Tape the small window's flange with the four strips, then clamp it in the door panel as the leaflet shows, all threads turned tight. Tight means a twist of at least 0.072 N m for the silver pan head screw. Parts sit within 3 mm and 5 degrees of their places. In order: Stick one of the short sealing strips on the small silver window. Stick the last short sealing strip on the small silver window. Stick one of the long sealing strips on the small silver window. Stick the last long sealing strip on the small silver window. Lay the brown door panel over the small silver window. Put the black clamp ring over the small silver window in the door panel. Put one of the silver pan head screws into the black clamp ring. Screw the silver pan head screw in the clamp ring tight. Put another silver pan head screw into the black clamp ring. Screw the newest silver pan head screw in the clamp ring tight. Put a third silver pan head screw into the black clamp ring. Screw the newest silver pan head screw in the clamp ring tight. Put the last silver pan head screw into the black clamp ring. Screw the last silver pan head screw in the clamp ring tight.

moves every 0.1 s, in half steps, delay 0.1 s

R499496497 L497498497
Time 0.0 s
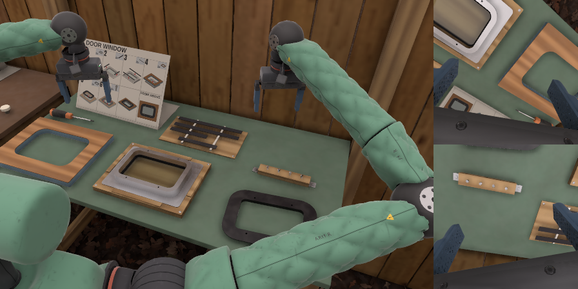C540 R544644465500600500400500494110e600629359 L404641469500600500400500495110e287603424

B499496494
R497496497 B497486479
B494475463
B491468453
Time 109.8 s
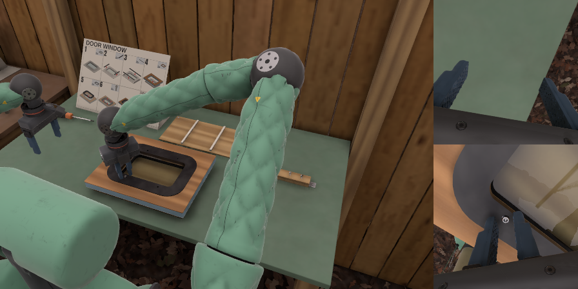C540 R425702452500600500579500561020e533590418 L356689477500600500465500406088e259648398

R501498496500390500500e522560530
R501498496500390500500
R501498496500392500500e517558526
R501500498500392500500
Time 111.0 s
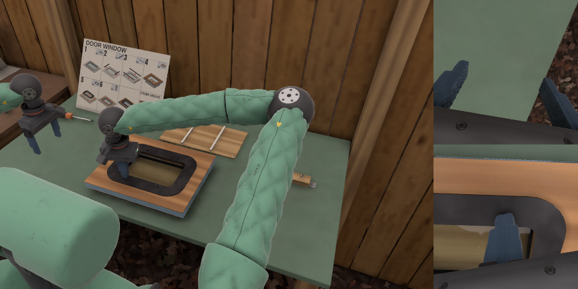C540 R425702452500600500400500499000e547621429 L356689477500600500465500406088e259648398

R501498496500390500500e499540514
R501500496501400498500
R501498498500438500500
R501498498500480500500
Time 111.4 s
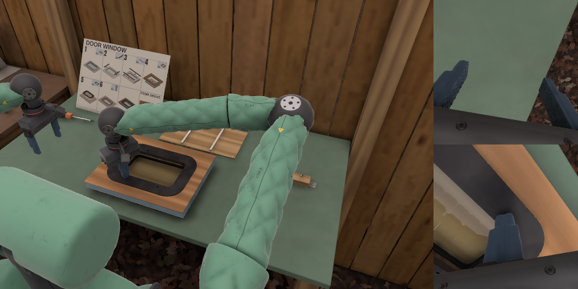C540 R425702452500600500428500431000e548628431 L356689477500600500465500406088e259648398

hold
hold
R501504498
R503510499500506500500
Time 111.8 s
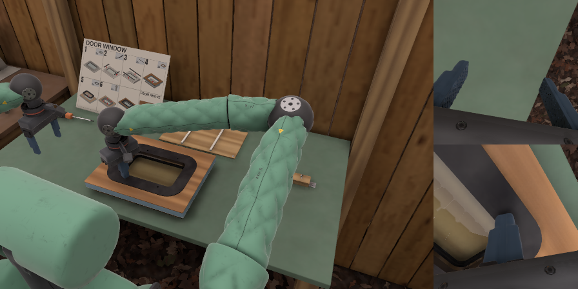C540 R425702452500600500431500428000e548629432 L356689477500600500465500406088e259648398

R503510499500542500500e492498503
R503512499500582500500e489488500
R501514498500598500500e489486500
R501516498500602500500e487486501
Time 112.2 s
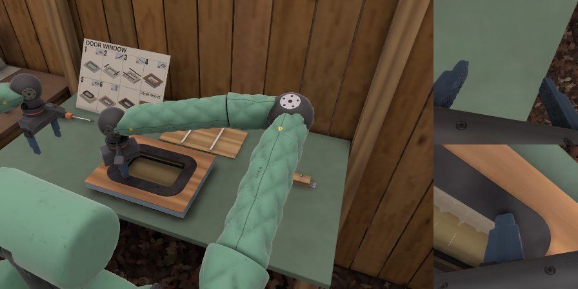C540 R425702452500600500408500461000e548626431 L356689476500600500465500406088e259648398

R501518498500604500500e487486501
R500520500500604500500e489486500
R500522500500604500500e487484499
R502524501500602500500e485484500
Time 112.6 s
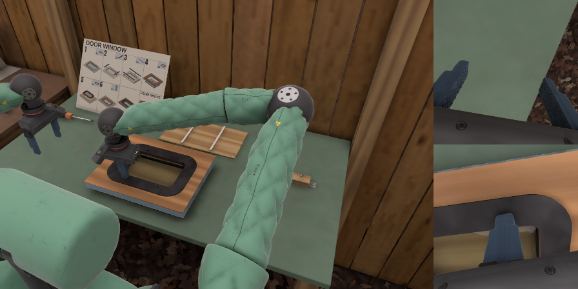C540 R425702452500600500407500536000e546620429 L356689476500600500465500406088e259648398

R501526503502604501500e483482500
R504526501502606501500e481480499
R504528501500604500500e481482499
R504530501500602500500e477480499
